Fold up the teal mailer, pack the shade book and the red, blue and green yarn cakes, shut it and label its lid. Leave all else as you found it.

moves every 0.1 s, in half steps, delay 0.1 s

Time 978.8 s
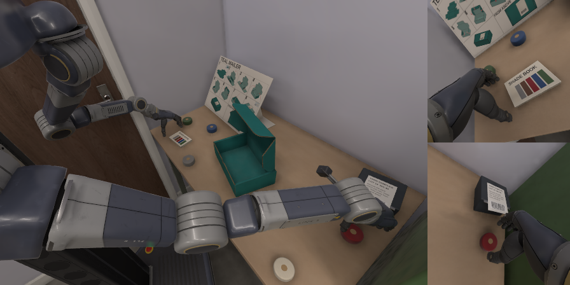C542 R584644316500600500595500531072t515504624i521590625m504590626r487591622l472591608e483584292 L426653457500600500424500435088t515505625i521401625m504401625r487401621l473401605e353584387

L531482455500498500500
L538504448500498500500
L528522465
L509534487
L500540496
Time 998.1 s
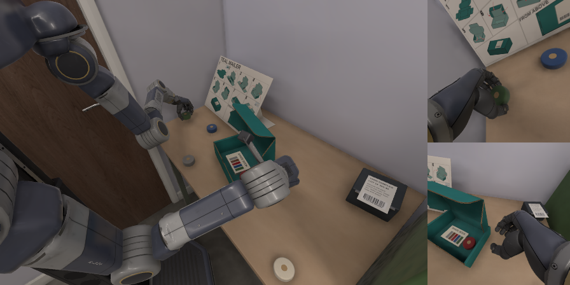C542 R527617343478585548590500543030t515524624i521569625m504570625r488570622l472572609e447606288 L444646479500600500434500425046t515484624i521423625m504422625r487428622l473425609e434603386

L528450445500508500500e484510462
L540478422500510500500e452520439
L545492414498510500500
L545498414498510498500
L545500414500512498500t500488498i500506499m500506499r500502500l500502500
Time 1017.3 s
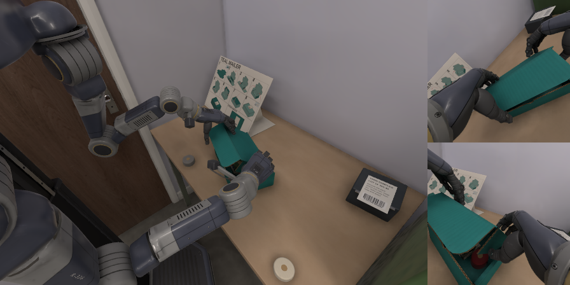C542 R518632364500582558568457560060t516508624i521583625m504584625r488576621l473585609e434608280 L493623394514599505406515470093t515507624i521399626m504399625r487399622l472401605e388605385

R493482489476482481500t500500501 L510536499506500483500i500501500m500501500
R493482489476484481500t500503501r500505501 L515536506504500482500
R493484489478484482500 L523534508504500484500e489494513
R487488493485488486500t500503500 L529530509503500490500i500502500
R476492499493494493500 L531526509500500500500t500497501m500502501
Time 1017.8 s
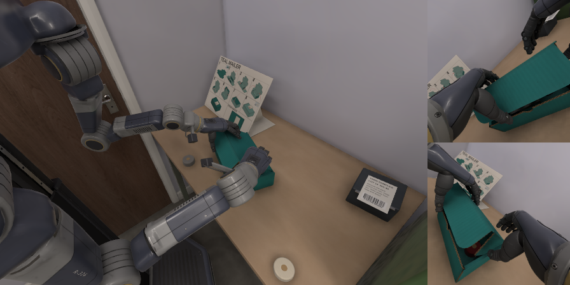C542 R516628361507591541552461576059t515509625i521583625m504584625r487584622l473586609e436608281 L498631396528596509409529471096t515509624i521399625m504398625r487399622l472401605e382603389

R467494505496498498500 L529522511497500506500
R465494506 L523520508497500510500t500496501
R465496508 L504516502497500512500t499495501m500502500
R467498509 L486514497497500514500m500503500
R465498508 L482516496494498523500
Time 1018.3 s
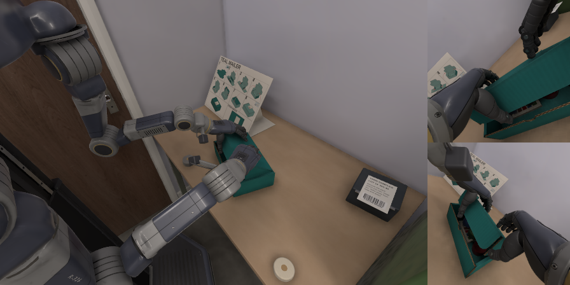C542 R508627363509592539550462578058t515510624i521583625m504584625r487584622l473586609e432608278 L503636397522597507407523470095t515508624i521398625m504397625r487398622l472401605e390606385

R467496507 L488518497491498531500t499496501i499504501
R479498504 L492514499494500523500t500496501i499505501m499506501
Lm499507501
L494510499
Li500505501m500508501
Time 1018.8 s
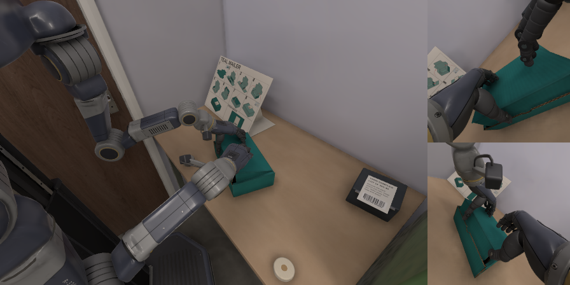C542 R503626364508592539550462578058t515510624i521583625m504584625r487584622l473586609e430608275 L501637396509600503405509469095t514507624i520398625m503396624r487399622l472401605e396608380

R498502498 Li500505502m500509502
R486516497500502500500 Lt501496501
R475530493500504500500 Lm501510502
R472536495500504500500 Li501506501m501511502
R476536495500504500500
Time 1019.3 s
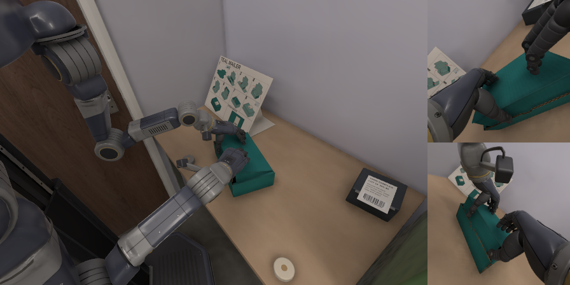C542 R499631363509592539551462577058t515510624i521583625m504584625r487584622l473586609e427608272 L501637396509600503405510470094t515507624i521399625m504397625r487399622l472401605e396608381

R484536496 Lm501512502
R490534497 L492508499t501500500i500501501m500508502r500496500l500496498
R492536499 L486496497m500507502
R492534499m501499500 L480484496t501501500i500496499m500503501
R492532497m501499500 L480472500t500503500i500496499m500496499
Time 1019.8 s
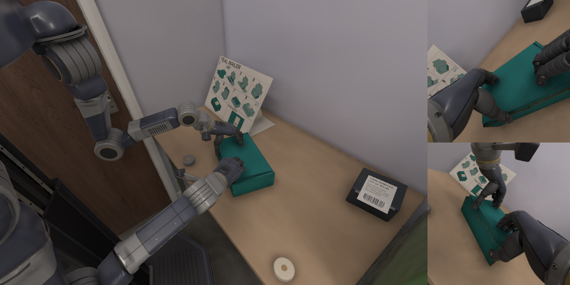C542 R496641363510592539552462576058t515510624i521583625m504584625r487584622l473586609e424608268 L499638396507600503405507469090t516507624i521400626m504404627r487395622l472398603e395607381

R492530497 L483464504m500493498
R494520497m500498500 L485460506t499502499i500498499m500493498
R494514497498500502500m500497501 L487464507
L493478505
Rm500495501
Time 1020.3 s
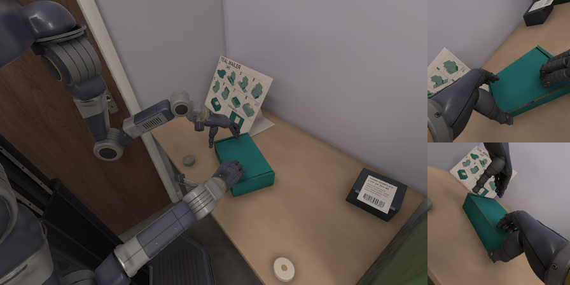C542 R496644362511591540552461576059t515510624i521583625m504586625r487584622l473586609e423608267 L495629397507600502405507469096t515510623i521400626m504396625r487395622l472397603e395607381

hold
Rm500494501
Rm500494501
Rm500493501
hold
Rm500493501 L500500502
Rm500493501
Rm500492501
hold
Rm500492500
hold
R496512498 L498498500
Re504514500 Le506514499
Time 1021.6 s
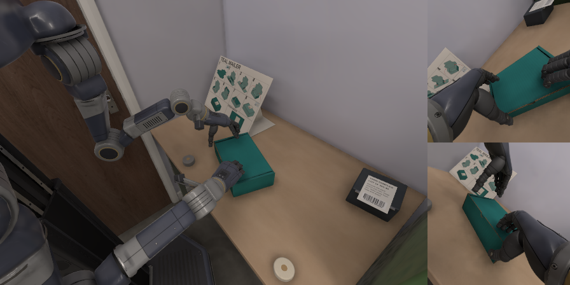C542 R496644362512591540552460575058t515510624i521583625m504584626r487584622l473586609e423608267 L495628398506600502405507469096t515511623i521401626m504396625r487395622l472397603e395607380

Rm500492500e504522500 Le511524493
Re504526502 L500498498e515528490
R496512498m500492499e504528504 Le520530486
Rm500491499e503534506 Le524536484
Re503538506 Le528538481
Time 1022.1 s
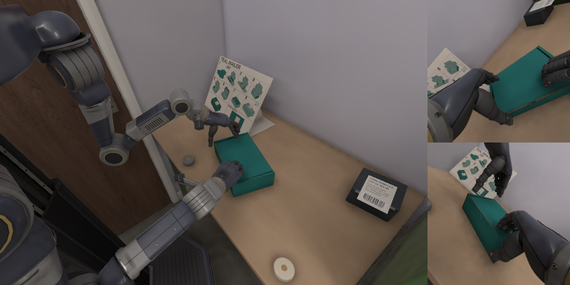C542 R496644362512591540552460575058t515510624i521583625m504584626r487584622l473586609e424613267 L495628398506600502405507469096t515511623i521401626m504396625r487395622l472397603e398613378

Re505540507 Le532540479
Re505542507 Le535542478
Re505542509 Le539542476
Re507542509 Le541540474
Rm500491500e509542511 Le543538474
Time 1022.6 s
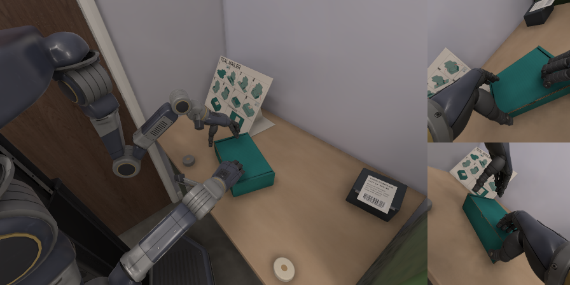C542 R496644363512591540552460576058t515510624i521583625m504584625r487584622l473586609e424624268 L495628398506600502405507469096t515511623i521401626m504396625r487395622l472397603e407624373

Rm500490500e509542513 Le545536477
Re509542513 Le547534477
Re509538513 Le544528479
Re509532511 L498500500e538524482
Rm501490499e509528511 Le532518487
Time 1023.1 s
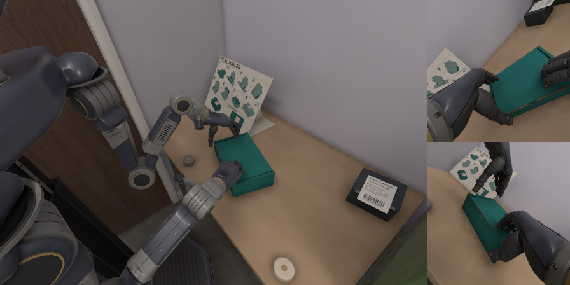C542 R496644362512591540552460576058t515510624i521583625m504584626r487584622l473586609e426635271 L495628398506600502405507469096t515511623i521401626m504396625r487395622l472397603e419634367

R496514498e507522509 Le525514491
Rm501489499e505516507 Le519510492
Rm500489499 L498502498
hold
hold
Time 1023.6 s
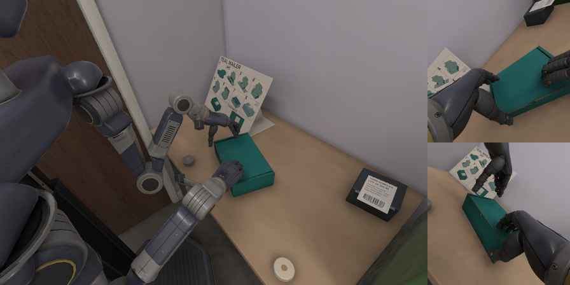C542 R496644362512591540552460575058t515510624i521583625m504584625r487584622l473586609e428641272 L495628398506600502405507469096t515511623i521401626m504396625r487395622l472397603e425637364

hold
R496470500 L500500500
R496434500
R500440500m500501500
Rm500508501
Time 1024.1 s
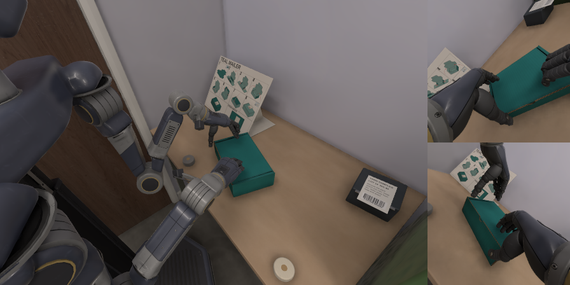C542 R495637362510592539552462576053t515510624i521583625m504574625r487584622l473586609e431641276 L495628398506600502405507469096t515511623i521400626m504396625r487395622l472397603e425637364

Rm500508501
Rm500505500
B499500501
Rm500501500 B495497511
B488491527
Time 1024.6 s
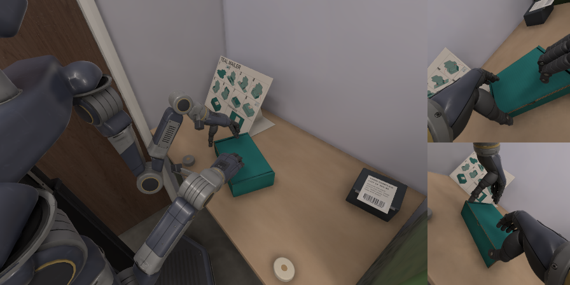C542 R495634362510592538553463576057t515510624i521583625m504583625r487584622l473586609e432640277 L495628398506600502405507469096t515511623i521400626m504396625r487395622l472397603e425637364

B480485544
B475482554
B474482556
B478484549
B484488535
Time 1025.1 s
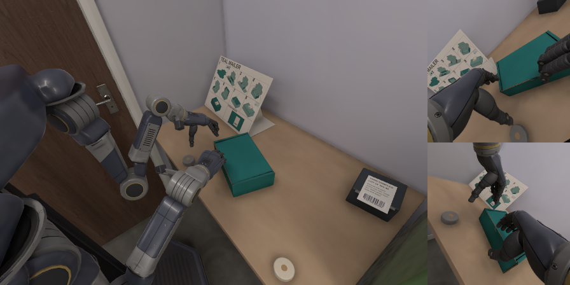C542 R478634367503592540539462584058t515511624i521583625m504583625r487584622l473586609e430640273 L472628402506600503411507454096t515511623i521400626m504396625r487395622l472397603e409637358

B493495517
hold
hold
R500500502
hold
